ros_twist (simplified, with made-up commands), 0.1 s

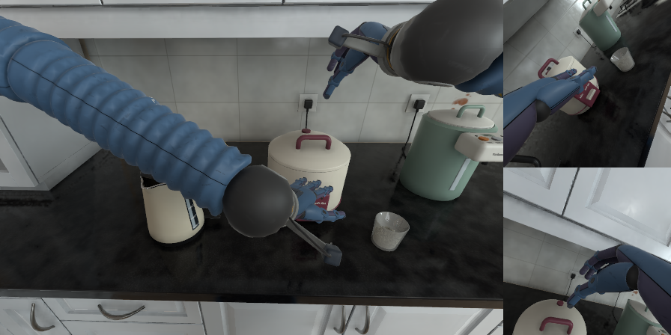R 620 -148 419, 67 29 -68, 74 -28 61, 47, tips 15 10 144, 23 72 142, 6 72 142, -10 73 137. L 465 -87 143, 18 -11 -98, -84 50 -21, 55, tips 77 -101 99, 36 -165 106, 6 -177 112, -25 -167 107. Camera 125 0 513, 85 2 -52, 3 -100 0

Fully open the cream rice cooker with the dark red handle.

right_twist: {linear: {x: 0.037, y: 0.002, z: -0.155}, angular: {x: -0.59, y: 0.04, z: -0.03}}
right_gripper: {position: 0.048}
right_thumb: {thumb_x: 0.000, thumb_y: 0.000, thumb_z: 0.000}
right_index: {index_x: 0.000, index_y: 0.000, index_z: 0.000}
right_middle: {middle_x: 0.000, middle_y: 0.000, middle_z: 0.000}
right_ring: {ring_x: 0.000, ring_y: 0.000, ring_z: 0.000}
left_twist: {linear: {x: -0.029, y: -0.052, z: -0.051}, angular: {x: 0.02, y: 0.07, z: -0.01}}
left_gripper: {position: 0.054}
left_thumb: {thumb_x: 0.000, thumb_y: 0.000, thumb_z: 0.000}
left_index: {index_x: 0.000, index_y: 0.000, index_z: 0.000}
left_middle: {middle_x: 0.000, middle_y: 0.000, middle_z: 0.000}
left_ring: {ring_x: 0.000, ring_y: 0.000, ring_z: 0.000}
